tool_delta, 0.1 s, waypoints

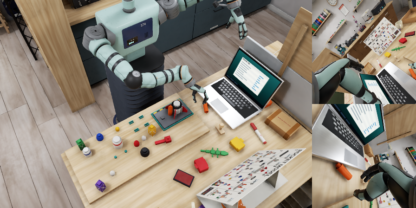R 222 1168 893, 4 92 -38, 97 -13 -21, 32, tips 13 17 104, 18 62 105, 3 61 105. L 367 814 1045, 0 100 0, -56 0 83, 81, tips 13 10 103, 18 -89 104, 3 -90 105. Base. Camera 1254, -2 80 60, 100 2 0

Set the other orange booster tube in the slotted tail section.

R512522515487490484499t500500500i500499500m500499500 L500500500500500500500 B500501500
